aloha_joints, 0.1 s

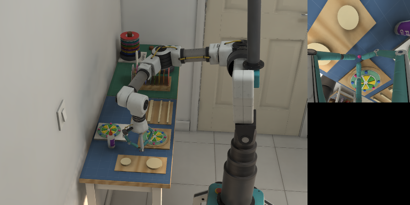R joints 88 5 -94 82 -99 88 -34, 481 126 761, 1 -8 -100, 37 -93 7, 19, tips 0 -16 168, 14 8 167, -14 8 168. Torso joints 268. Base. Camera 109 1666 2099, 16 -81 -56, -98 -20 0
[1.534, 0.086, -1.647, 1.431, -1.729, 1.538, -0.586, 0.11, 0.000, -0.016, 0.168, 0.014, 0.008, 0.167, -0.014, 0.008, 0.168, 0.268, 0.000, 0.000, 0.000]

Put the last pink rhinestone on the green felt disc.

[1.538, 0.078, -1.657, 1.425, -1.729, 1.543, -0.390, 0.11, 0.000, -0.016, 0.167, 0.014, 0.008, 0.167, -0.013, 0.008, 0.167, 0.268, 0.000, 0.000, 0.000]
